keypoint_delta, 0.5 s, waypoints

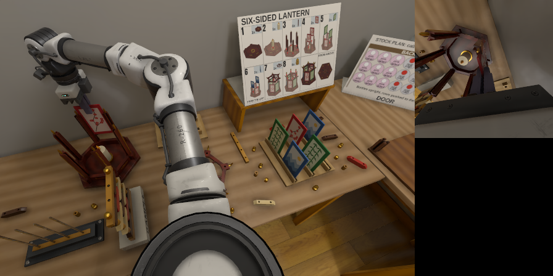R -410 465 489, 0 100 0, -12 0 99, 3. Base. Head 0 52. Camera 680, 0 79 62, 100 0 0

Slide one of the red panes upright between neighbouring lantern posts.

R500543500499500505500500496 B500500500 E500499
